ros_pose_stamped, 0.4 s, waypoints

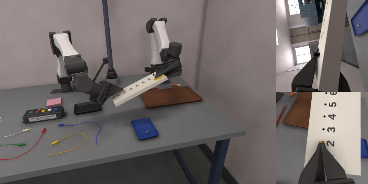R 430 51 146, -17 82 -54, 91 35 23, 4. L 438 219 181, 87 -48 -12, 7 35 -93, 16. Camera 1145 51 469, -89 10 -44, 13 99 -4
right_pose: {position: {x: 0.4298, y: 0.0506, z: 0.1457}, orientation: {x: -0.452, y: -0.753, z: -0.350, w: 0.326}}
right_gripper: {position: 0.0037}
left_pose: {position: {x: 0.4385, y: 0.2191, z: 0.1814}, orientation: {x: -0.261, y: 0.700, z: -0.505, w: 0.433}}
left_gripper: {position: 0.0158}

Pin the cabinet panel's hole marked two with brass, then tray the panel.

right_pose: {position: {x: 0.4302, y: 0.0515, z: 0.1445}, orientation: {x: -0.456, y: -0.752, z: -0.342, w: 0.330}}
right_gripper: {position: 0.0000}
left_pose: {position: {x: 0.4382, y: 0.2192, z: 0.1818}, orientation: {x: -0.262, y: 0.700, z: -0.504, w: 0.433}}
left_gripper: {position: 0.0058}
